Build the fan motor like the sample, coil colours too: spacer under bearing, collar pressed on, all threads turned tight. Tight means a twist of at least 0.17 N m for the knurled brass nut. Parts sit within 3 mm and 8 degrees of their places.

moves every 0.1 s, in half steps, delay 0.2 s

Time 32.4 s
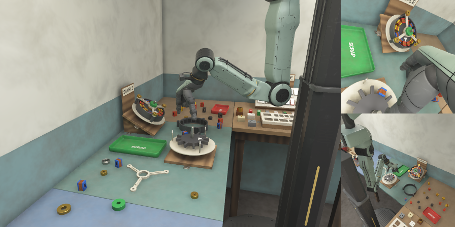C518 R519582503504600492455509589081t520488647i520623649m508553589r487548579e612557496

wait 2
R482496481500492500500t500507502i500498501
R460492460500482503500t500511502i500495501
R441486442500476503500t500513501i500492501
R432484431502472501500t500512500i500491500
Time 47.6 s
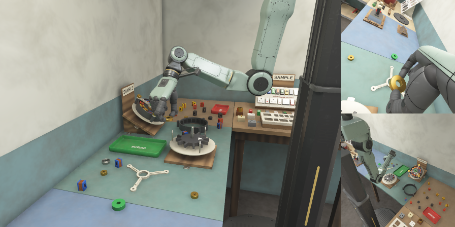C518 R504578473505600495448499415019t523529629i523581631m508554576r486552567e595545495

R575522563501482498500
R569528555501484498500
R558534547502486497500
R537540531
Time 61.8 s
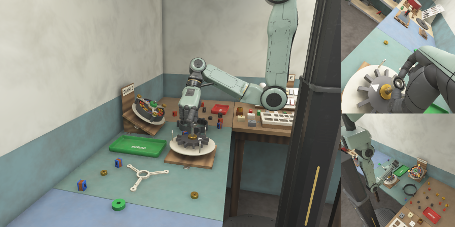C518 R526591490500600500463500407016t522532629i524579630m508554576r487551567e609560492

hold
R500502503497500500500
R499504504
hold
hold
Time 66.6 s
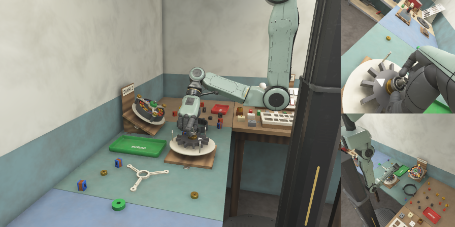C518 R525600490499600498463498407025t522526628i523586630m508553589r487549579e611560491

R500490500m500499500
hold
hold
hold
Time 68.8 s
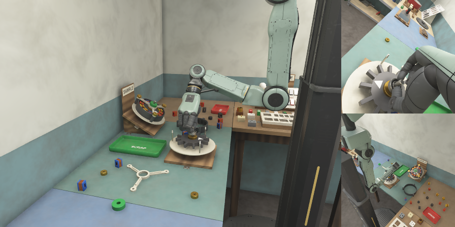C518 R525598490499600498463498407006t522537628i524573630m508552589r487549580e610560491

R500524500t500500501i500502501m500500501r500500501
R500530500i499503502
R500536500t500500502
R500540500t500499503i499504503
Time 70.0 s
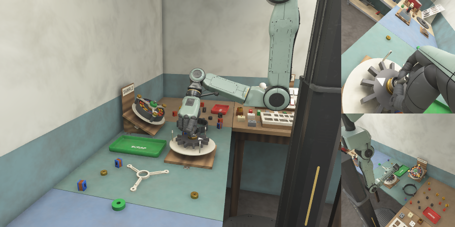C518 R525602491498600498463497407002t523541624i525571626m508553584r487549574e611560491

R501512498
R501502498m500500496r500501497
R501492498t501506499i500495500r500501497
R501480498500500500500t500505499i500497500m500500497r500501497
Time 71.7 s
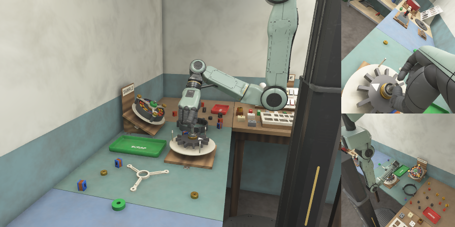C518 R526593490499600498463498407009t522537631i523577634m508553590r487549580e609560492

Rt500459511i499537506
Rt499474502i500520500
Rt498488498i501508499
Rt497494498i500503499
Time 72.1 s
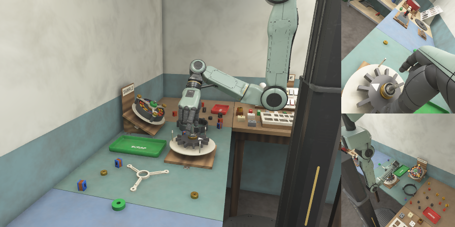C518 R526593490499600498463498407076t522493649i520622649m508553590r487549580e609560492

Rt498496499i500503499
hold
hold
hold
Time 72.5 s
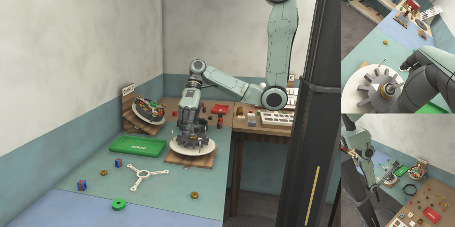C518 R526593490499600498463498407083t519487647i520624649m508553590r487549580e609560492

R501472506500504500500t500503501i500497501
R502448517500508500500t500506501i500493501
R504450541501520498500t500509501i500491501
R507464563501530498500t500510500i500490500
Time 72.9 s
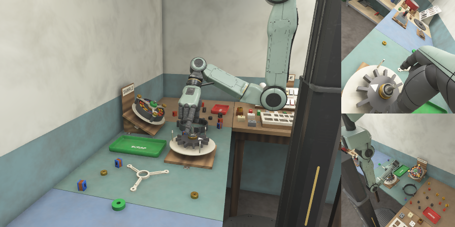C518 R526587492499600498460498408078t519490648i520621650m508553590r487549580e608561492

R510482573501536498500t500510500i500491500
R508498574502538497500t500510500i500490500
R508508574504536498500t500511500i500490500
R508510574504536498500t500511500i500489500
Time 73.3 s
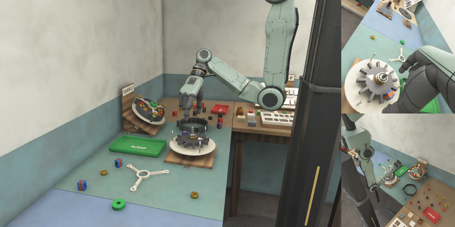C518 R528582507500600499438499422059t519503649i520608650m508553590r487549580e607561491

R510510573502538497500t500511500i500489500
R508510574502538497500t500511500i500489500
R508512574504536498500t500510500i500490500
R508512574504536498500t500509500i500490500
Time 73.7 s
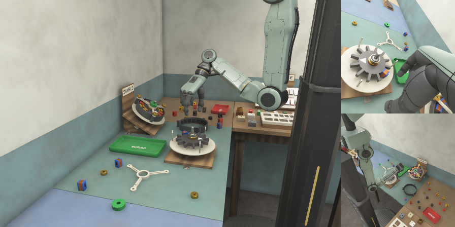C518 R529584521501600500421500439040t519515649i520595650m508553590r487549580e607560490

R507510573502538497500t500509500i500495500
R508510574504538495500t500502500i500495500
R508510574502536497500t500503500
R507510576502536497500t501500500i500499500
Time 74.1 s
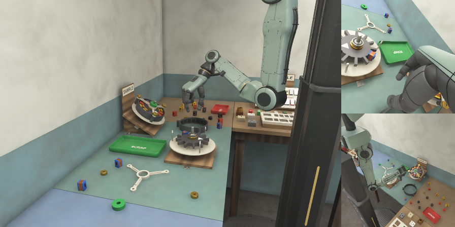C518 R531586538503600500407503464024t519526649i520585650m508553590r487549580e605561491

R507510576502538497500t501507499i501494499m500499498r500500498
R507510576502538497500t500502500i500499500m500499500r500499500
R507510576502536497500t500503499i500497499
R508510574502536497500t499499500i499502500r500500501
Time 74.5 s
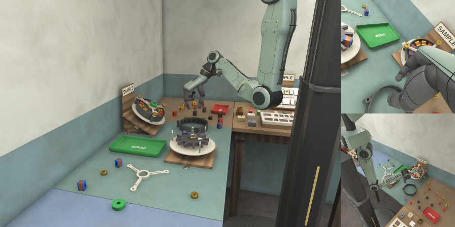C518 R533588556505600499400505495017t520530648i521580650m508552589r487548579e602561495

R508510574502538497500
R508510574502538497500
R507510576501536498500
R507510576501536498500
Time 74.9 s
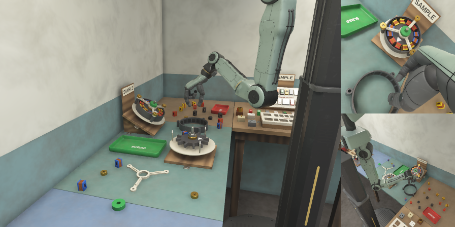C518 R536590573507600498403507523018t519530648i520582650m508552589r487548580e599560500

R509510577502538497500
R508510574501538496500
R508510574500536497500
R507510576501536498500
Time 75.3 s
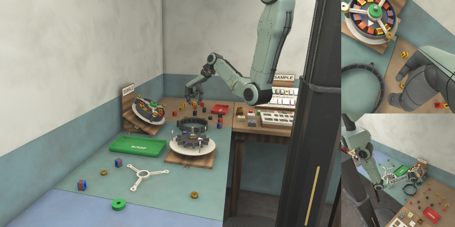C518 R538592589508600495413509549018t519530648i520582650m508552590r487548580e596560508

R507510576501538498500
R508510574501538498500
R510510576500538497500
R510510576500536497500
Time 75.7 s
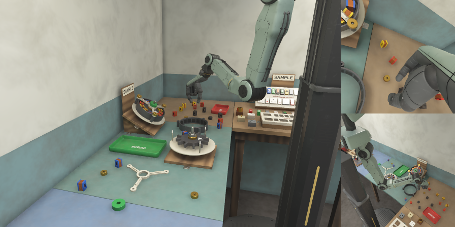C518 R539594606507599492430511571018t519530648i520582650m508552590r487548580e593558517

R507508576501536498500
R507510576501538498500
R509510577500538497500
R508510574500536497500
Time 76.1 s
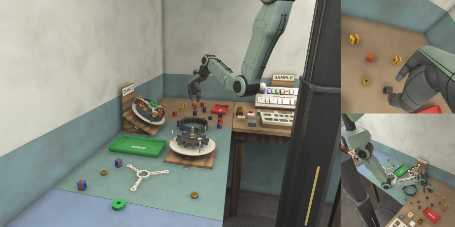C518 R542596622506599489453513587018t519530648i520582650m508552590r487548580e589554527

R508508574500536500500
R508510574500538500500
R508510574498538499500
R508508574500536497500
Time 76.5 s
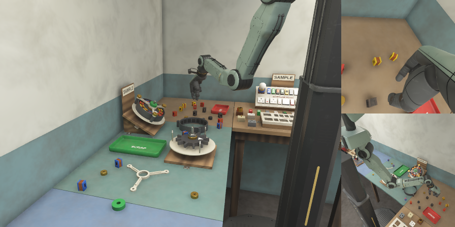C518 R544599639503599485479515597018t519530648i520582650m508552590r487548580e584548540

R508508574501536498500
R508508572500536500500
R506506558500528500500
R504504541501520498500
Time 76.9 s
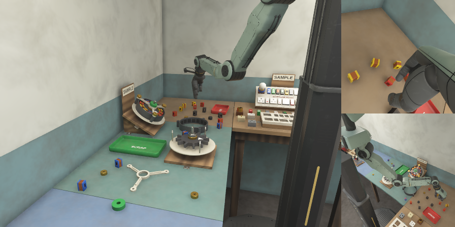C518 R546601655499599483507517598018t519530648i520582650m508552590r487548580e580538554

R503504520
hold
hold
hold
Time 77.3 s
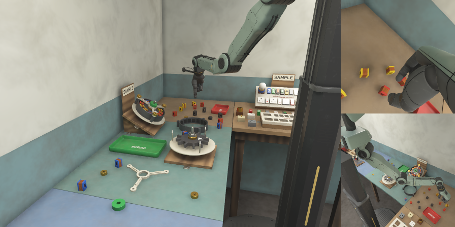C518 R546601661498599483516517597018t519530648i520582650m508552590r487548580e578534560

R498526499500502500500
R497550498
R498556496
R500550497502500501500
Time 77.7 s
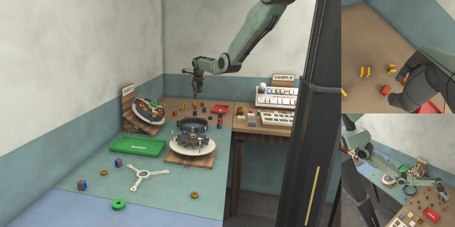C518 R546607660498599483516517597018t519530648i520582650m508552590r487548580e577533560

R500540500
R502528501
R500514500
hold
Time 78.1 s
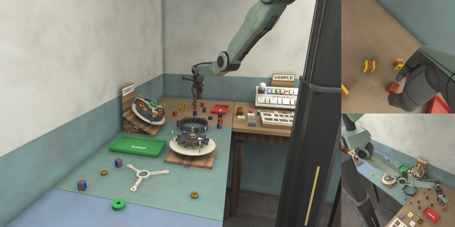C518 R546616660497599484516517597018t519530648i520582650m508552590r487548580e577531562

hold
hold
R500500500t500503500i500498500
Rt500504500i500497500
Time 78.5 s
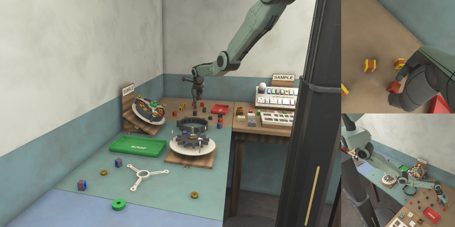C518 R546616660497599484516516597018t519530648i520582650m508552590r487548580e577531562

hold
Rt500503500i500497500
Rt500503500i500497500
Ri500497500
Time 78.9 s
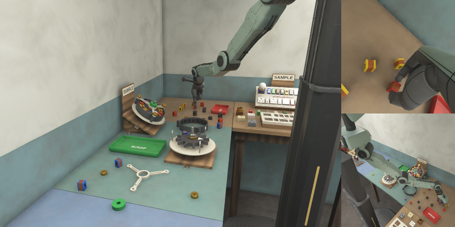C518 R546617660497599484516516597013t519534648i520579650m508552589r487548580e577531562

Rt500503500i500497500
Rt500503500i500497500
Rt500503500i501496500
Rt500501500i500499500
Rt500504499i500496499m500500498r500500498
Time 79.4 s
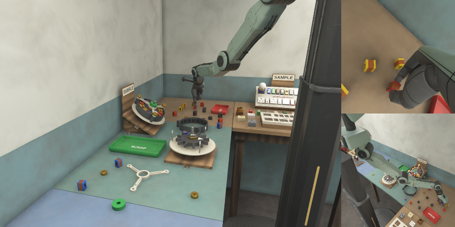C518 R546617660497599484516516597008t520537649i521576650m508552589r487548580e577531562

Rt501506498i501494498m500499496r500500496
hold
Rt500507498i501493498m500500496r500500496
R500498500m500500496r500500497
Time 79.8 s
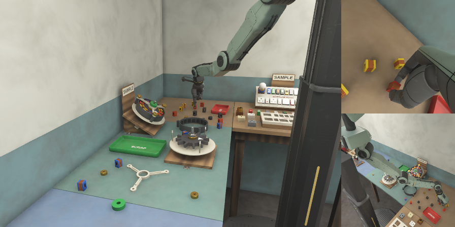C518 R546617660497599484516516597007t520537648i521575650m508551586r487548576e577531562

R500492500m500500496r500500497
R499478494t501507499m500500496r500501497
R497456488500498500500
R492450471500494500500m500500496r500501497
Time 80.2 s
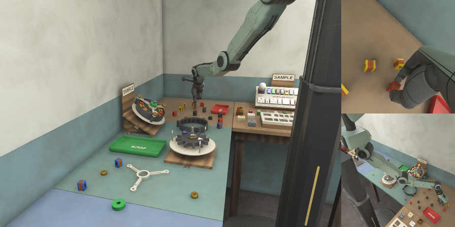C518 R546614660497599484516516597007t519537648i521575650m508552581r487549572e577532560

R489462449500488500500
R484474432500486500500m500501497r500501497
R479478419498482499500
R475482405498478499500
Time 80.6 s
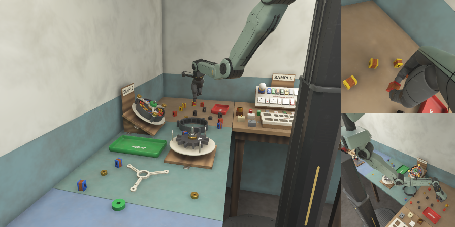C518 R543606650498599485509515598007t519538649i521575650m508552577r487550569e579542549

R473486397497478500500m500502499r500501499
R473488391497476500500
R473488391497476500500
R471488393497476500500
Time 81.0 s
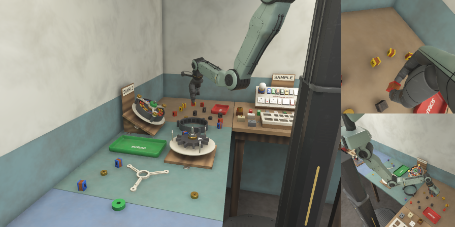C518 R538602628501599485492515599008t519538649i521575650m508554576r487551567e583552531

R473488394498476499500
R473488394498476499500
R471488393497476500500
R471488393497476500500
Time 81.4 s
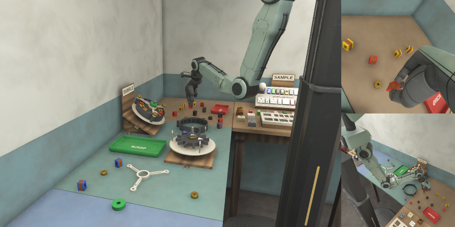C518 R532599604505599485475515596008t519538649i521575650m508554576r487551567e588558515

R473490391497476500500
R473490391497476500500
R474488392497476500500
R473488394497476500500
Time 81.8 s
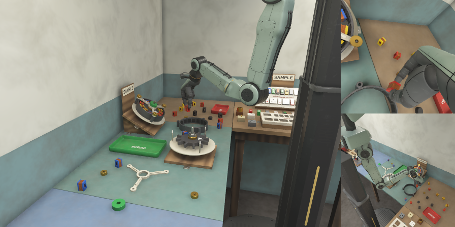C518 R526596580507599486458515590008t519538649i521575650m508554576r487551567e595560503

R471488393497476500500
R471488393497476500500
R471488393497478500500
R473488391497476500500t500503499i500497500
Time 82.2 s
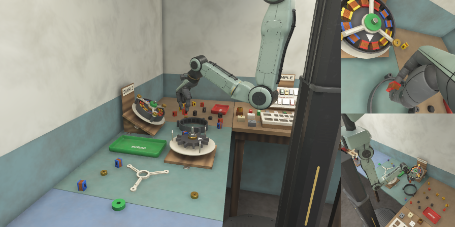C518 R520593557510599488443516581001t520542648i522570648m508554576r487551567e601561495

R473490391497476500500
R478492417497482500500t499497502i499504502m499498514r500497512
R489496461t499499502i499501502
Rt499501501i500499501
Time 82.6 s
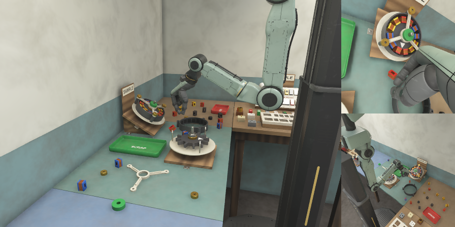C518 R515591535512599489431516571000t520544647i522569649m508553579r487550570e606561493

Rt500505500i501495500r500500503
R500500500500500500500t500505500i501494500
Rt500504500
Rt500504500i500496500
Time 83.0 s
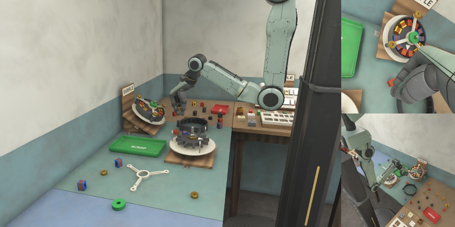C518 R515591534512599489430516570000t519547649i522566651m508552589r487548580e607561493

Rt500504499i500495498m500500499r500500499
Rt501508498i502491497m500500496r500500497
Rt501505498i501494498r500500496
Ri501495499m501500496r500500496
